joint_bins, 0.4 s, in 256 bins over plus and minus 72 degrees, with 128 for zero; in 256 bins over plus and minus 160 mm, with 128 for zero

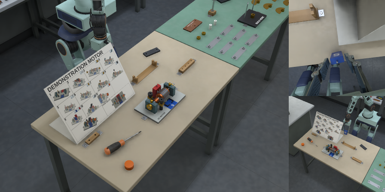R joints 23 29 -11 138 21 14 -61, 295 -173 73, 0 0 -100, 14 -99 0, 58. Torso joints 413. Base. Camera 1375 -1196 1301, -44 56 -71, 79 62 0

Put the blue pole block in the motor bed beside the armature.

129 130 130 128 129 126 127 106 128 128 128 128
